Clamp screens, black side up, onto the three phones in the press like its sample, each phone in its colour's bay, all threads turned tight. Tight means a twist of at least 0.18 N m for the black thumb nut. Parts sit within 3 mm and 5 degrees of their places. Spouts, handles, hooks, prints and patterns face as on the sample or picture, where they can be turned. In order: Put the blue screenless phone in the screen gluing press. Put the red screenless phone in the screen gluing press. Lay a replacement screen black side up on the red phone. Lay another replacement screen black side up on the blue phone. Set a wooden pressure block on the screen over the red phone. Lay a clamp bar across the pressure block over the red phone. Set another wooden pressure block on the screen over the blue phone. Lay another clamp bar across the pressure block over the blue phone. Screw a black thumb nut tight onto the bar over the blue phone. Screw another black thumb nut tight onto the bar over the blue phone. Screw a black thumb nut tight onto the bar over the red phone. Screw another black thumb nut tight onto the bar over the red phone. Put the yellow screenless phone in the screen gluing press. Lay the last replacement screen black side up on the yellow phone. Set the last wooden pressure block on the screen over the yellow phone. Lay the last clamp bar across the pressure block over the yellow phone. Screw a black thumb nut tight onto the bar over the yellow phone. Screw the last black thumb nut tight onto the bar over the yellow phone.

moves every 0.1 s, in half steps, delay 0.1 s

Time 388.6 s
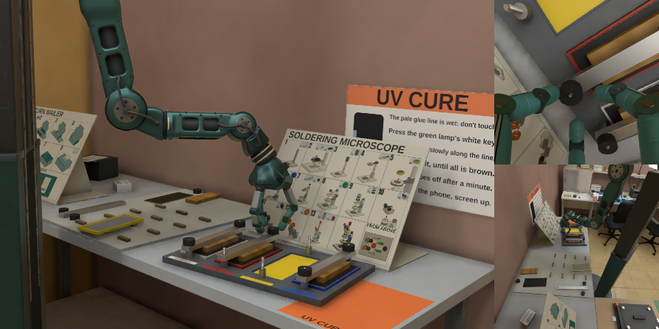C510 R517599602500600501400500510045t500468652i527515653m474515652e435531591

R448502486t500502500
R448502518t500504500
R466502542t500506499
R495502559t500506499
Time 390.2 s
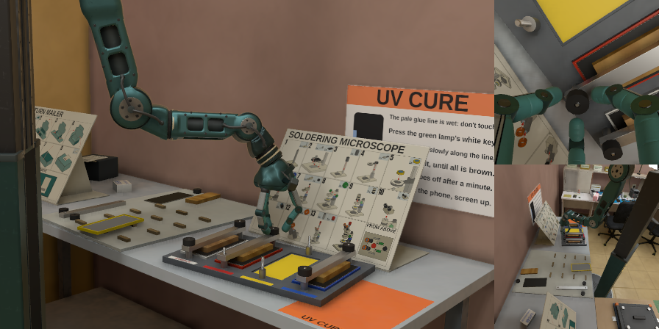C510 R520599601500600501401500510040t500472652i525514653m475514653e438530591

R498504500500504500500t500503499i495497498m505497498
R498504500500506500500t500512495i484491493m515491493
R498502502500514500500t500504500i496498500m504498500
R500500502500544502500t500505499i493496498m507496498
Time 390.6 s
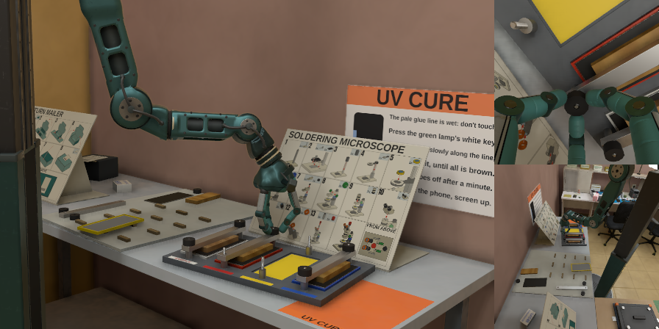C510 R520600601500600500401500515023t500480651i517510652m483510651e438530591

R500500502500576502500t500512495i484491492m515491492
R500502500500596500500t500520489i474485482m525486483
R500502500498602500500t500521488i474485481m526485482
R500500502498604500500i474485482
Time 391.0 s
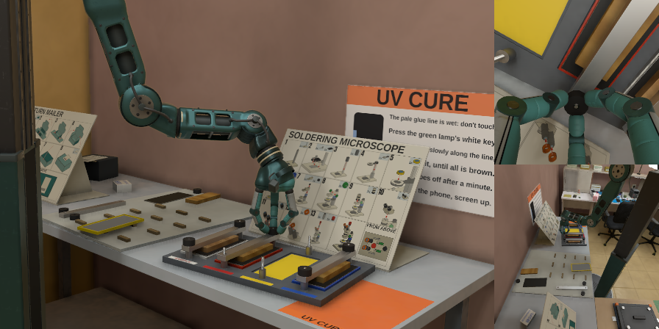C510 R520600601500600501422500563021t500481652i516509651m484509651e442529594

R500500502500604500500m526485482
R500500500500604500500t500521489
R500498500500604500500
R500498502500604502500
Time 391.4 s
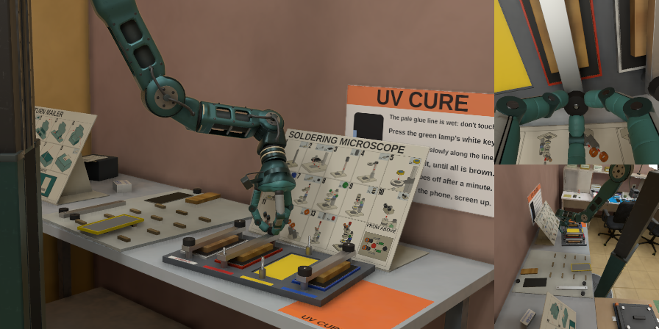C510 R520600601501600500485500599021t500481651i516509651m484509651e454524599

R500500502500604502500
R500498502500604500500
R498498500500598500500t500517492i479488487m521488487
R498498500500564500500t500507497i491495496m509495496
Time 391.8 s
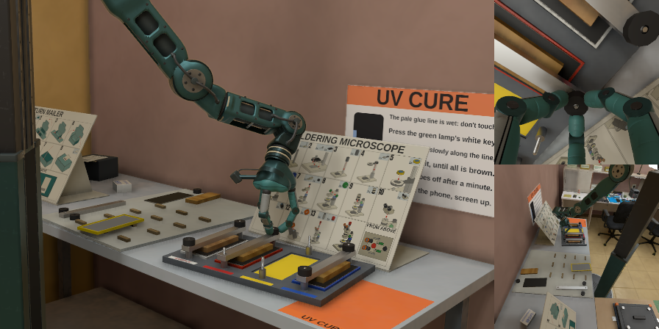C510 R520600601501600499555500583021t500481651i516509651m484509651e470515601

Rt500499500i501500500m500500501
R498498500502500500500t500499500m499500500
R498500500502494500500t500498500i501501500m499501500
R498500500500492500500t500498500i501501500m499501499
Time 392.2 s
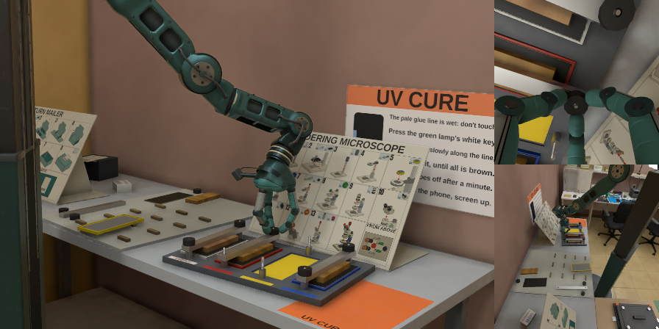C510 R519600601501600500569500573026t500479652i518510652m482511652e475511600

R500500502500488500500i502501500m499501499
R502502502500458500500
R502500500500420500500m500500499
R498500500500398500500i502501500m499501500
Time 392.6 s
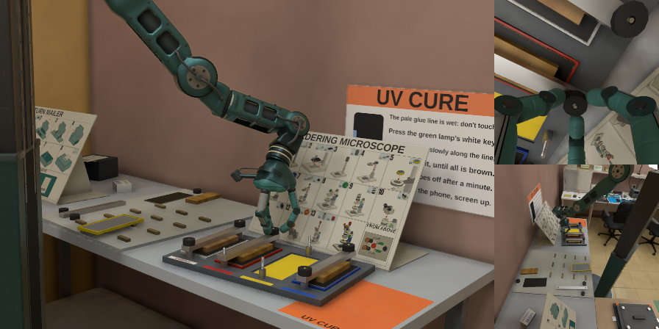C510 R520600601500600500552500585029t500477652i519511652m481511651e472513601

R498500500500394500500
R498500500500394500500t500499500m498501501
R500500500500394498500
R500500498500394498500
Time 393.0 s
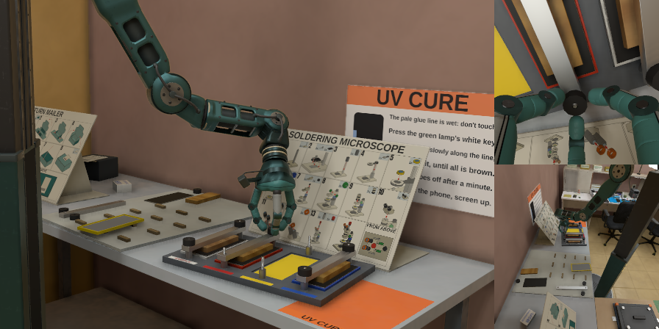C510 R520600602500600501480499598031t500476652i521512652m479512652e458523600

R498500498500392500500t500499500i501501500
R498500498500392500500m499501500
R498500500500394498500t500501501i499500501m501499501
R500500500500400498500t500504500i497498500m504498500
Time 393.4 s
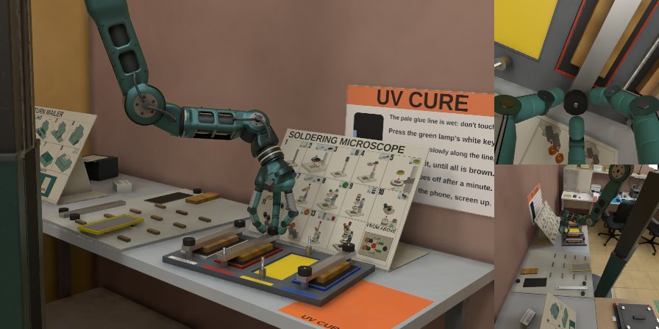C510 R519600601499600501417499556033t500475652i522513652m479512652e444529594

R500500498500406498500t500504500
R502500498500432498500t500505500i496498500m505497500
Rt500499500i496498500m504498500
R500502500500514500500t500501500i500500501m501499500
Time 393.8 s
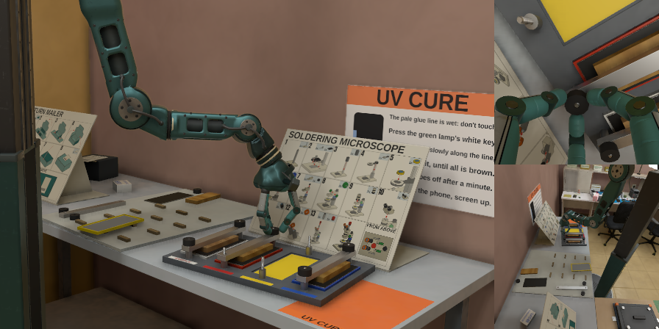C510 R520600601500600500400500503026t500479653i519511653m482510653e438531591

R498502500500556502500t500509496i489494494m511494494
R500502500500582502500t500518492i480488488m520488487
R500500500500598500500t500519491i479488487m521488487
R500500500500606500500
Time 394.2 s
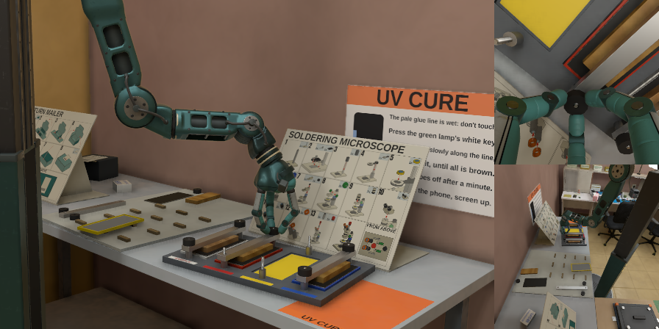C510 R519600601500600501410499543022t500480652i517510651m485509651e440530592

R500498500498610500500t500516492i482490489m518490489
R500498500498610500500
R500498500500608500500i482490490
R500498500500610500500t500517492i481489489m519489489
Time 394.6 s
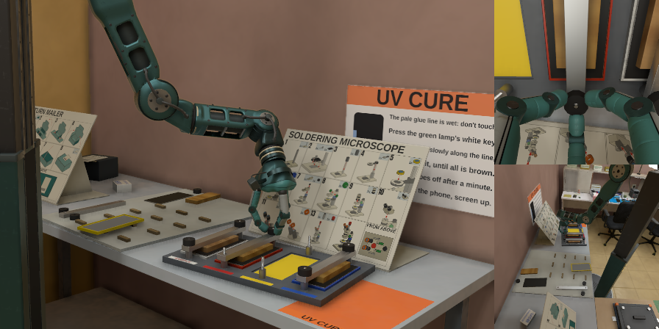C510 R520600601501600500465500594021t500480652i517510651m485509651e451526597

R498498500500610502500t500519490i478487486m522487486
R498498500500610502500t500522488i476486484m524486483
R500498500500610500500t500523488i475485483m526485482
R498498500500602500500
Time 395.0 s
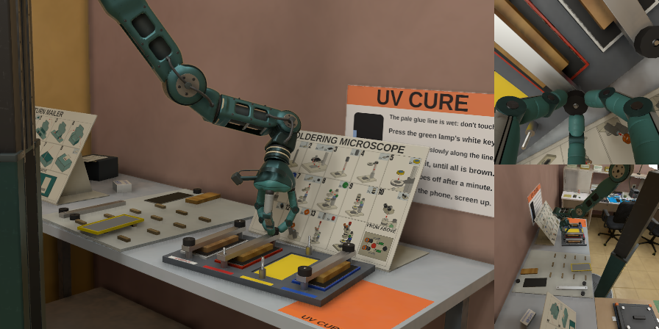C510 R520600601501600500540500592021t500479652i516509651m485509651e466517601

R496498500500564502500
hold
R498498500
hold
